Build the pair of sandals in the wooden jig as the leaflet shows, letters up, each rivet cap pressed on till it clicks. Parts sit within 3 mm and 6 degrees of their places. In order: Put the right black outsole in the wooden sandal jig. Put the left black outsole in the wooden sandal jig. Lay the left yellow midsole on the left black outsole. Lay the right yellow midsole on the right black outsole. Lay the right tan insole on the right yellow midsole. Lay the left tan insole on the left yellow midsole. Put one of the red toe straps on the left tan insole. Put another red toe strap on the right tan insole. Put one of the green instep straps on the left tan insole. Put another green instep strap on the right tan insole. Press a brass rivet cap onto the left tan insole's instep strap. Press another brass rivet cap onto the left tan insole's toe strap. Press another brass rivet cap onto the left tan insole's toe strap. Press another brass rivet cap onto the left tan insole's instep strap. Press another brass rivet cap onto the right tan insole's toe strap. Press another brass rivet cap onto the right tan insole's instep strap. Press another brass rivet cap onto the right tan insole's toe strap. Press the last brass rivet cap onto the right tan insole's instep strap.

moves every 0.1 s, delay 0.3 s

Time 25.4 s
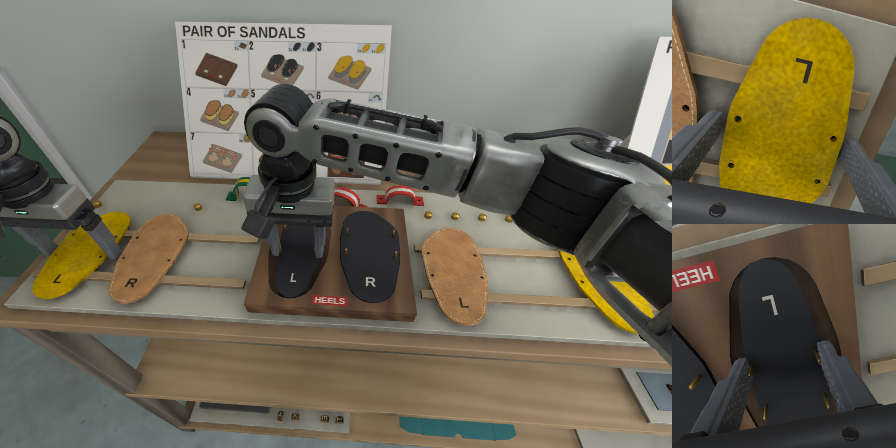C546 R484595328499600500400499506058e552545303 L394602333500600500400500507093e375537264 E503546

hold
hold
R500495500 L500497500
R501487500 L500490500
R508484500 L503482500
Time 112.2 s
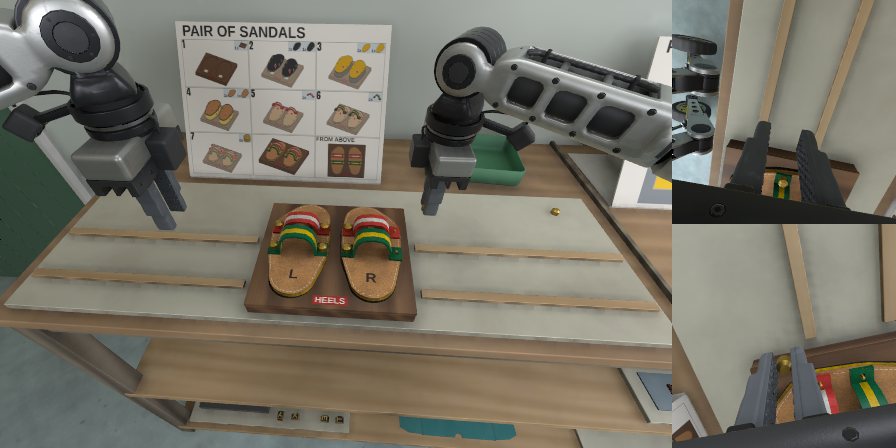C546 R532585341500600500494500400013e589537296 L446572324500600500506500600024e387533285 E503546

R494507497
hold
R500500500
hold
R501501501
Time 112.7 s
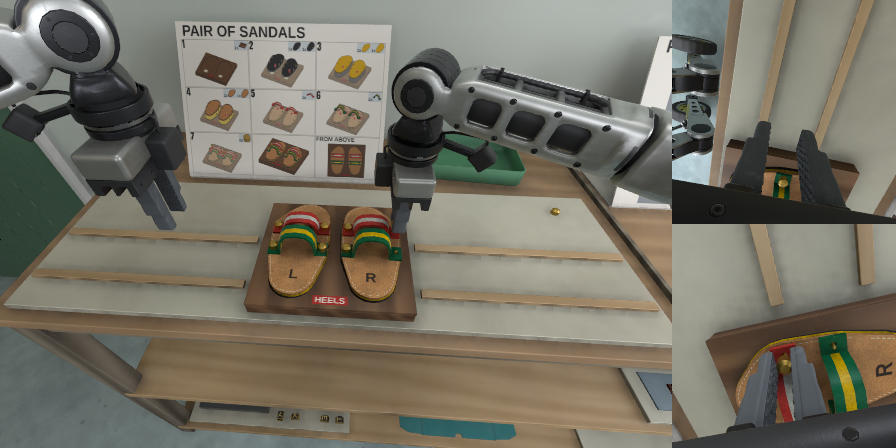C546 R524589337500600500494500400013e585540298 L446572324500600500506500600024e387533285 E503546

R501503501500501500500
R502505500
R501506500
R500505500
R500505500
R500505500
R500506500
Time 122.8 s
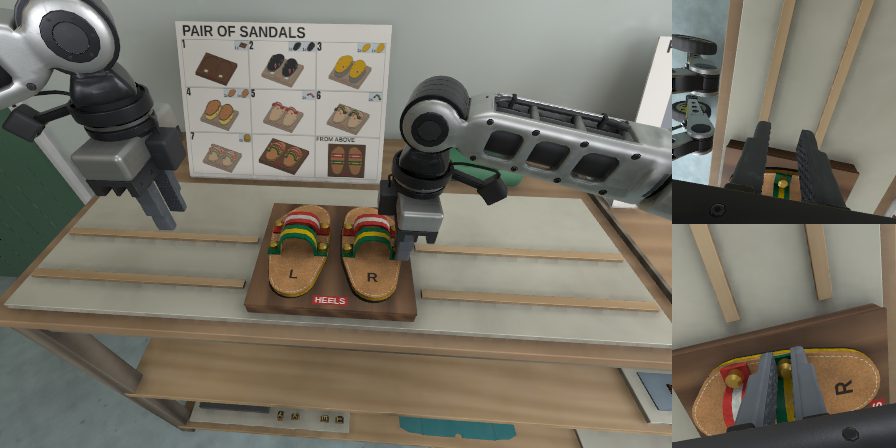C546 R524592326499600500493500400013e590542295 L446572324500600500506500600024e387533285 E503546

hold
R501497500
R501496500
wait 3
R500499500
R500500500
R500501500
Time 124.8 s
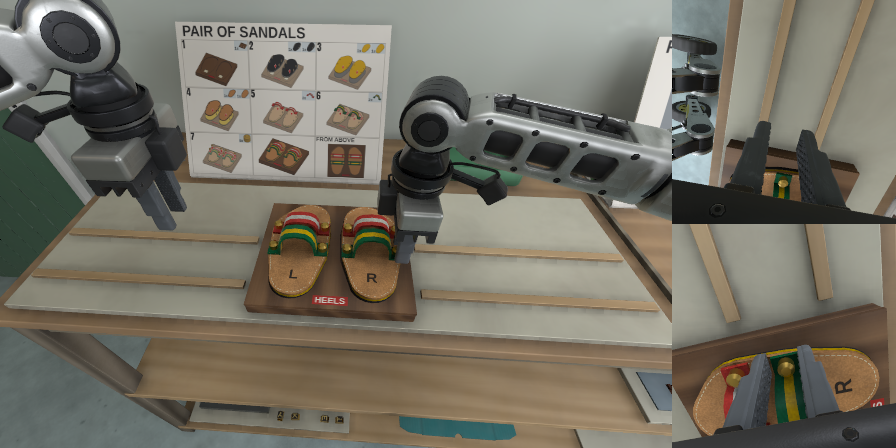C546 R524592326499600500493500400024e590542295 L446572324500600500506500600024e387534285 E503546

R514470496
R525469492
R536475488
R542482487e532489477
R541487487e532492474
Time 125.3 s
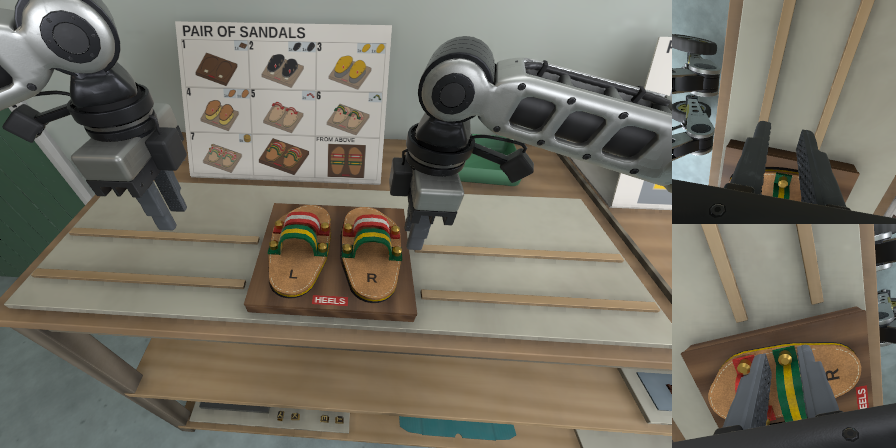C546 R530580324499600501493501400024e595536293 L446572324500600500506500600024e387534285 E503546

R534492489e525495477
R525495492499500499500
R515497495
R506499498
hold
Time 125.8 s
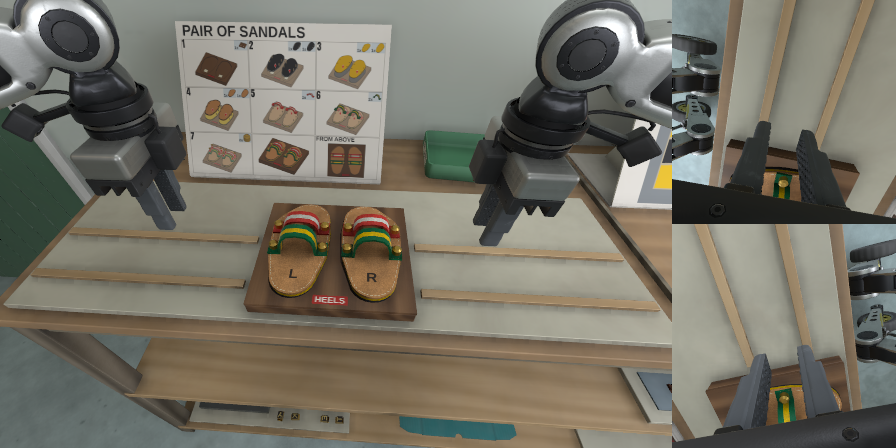C546 R549573318500600500493500400024e610532280 L446572324500600500506500600024e387533285 E503546

hold
hold
hold
hold
hold
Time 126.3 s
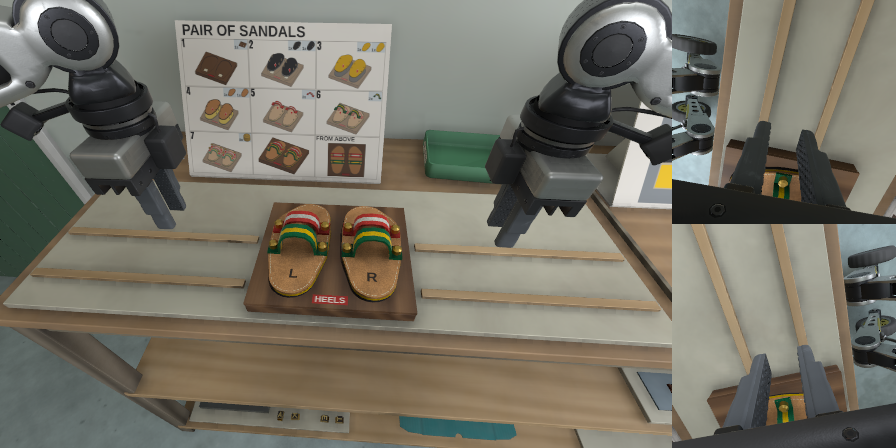C546 R551572317500600500493500400024e611532279 L446572324500600500506500600024e387533285 E503546

hold
hold
hold
hold
hold
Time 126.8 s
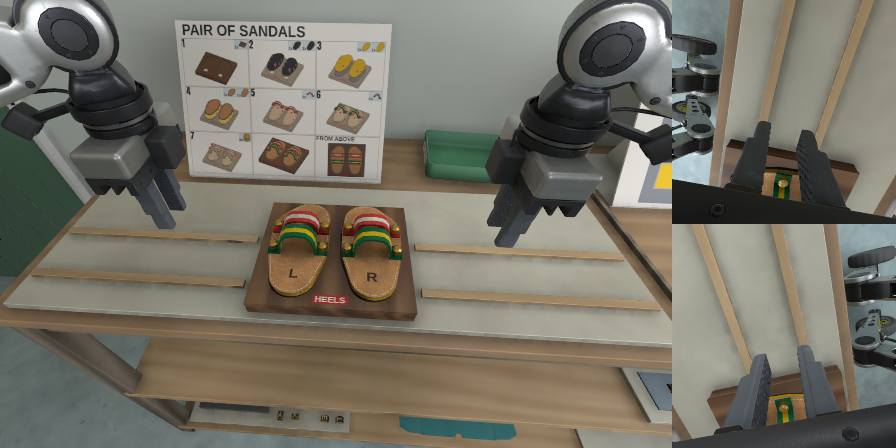C546 R551572317500600500493500400024e611532279 L446572324500600500506500600024e387533285 E503546

done
